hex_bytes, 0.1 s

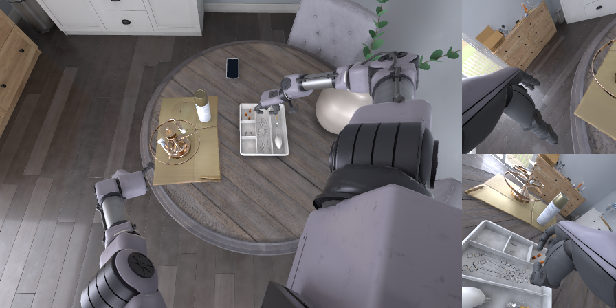R 163 833 541, 1 100 0, -98 1 21, 13, tips 15 27 109, 23 66 109, 5 44 74, -11 40 66, -27 38 59. L -384 812 206, 0 100 0, 91 0 -41, 96, tips 15 12 123, 26 -105 124, 5 -106 125, -16 -106 122, -40 -102 103. Base. Camera 983, 0 93 37, 100 0 0

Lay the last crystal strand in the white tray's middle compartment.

done
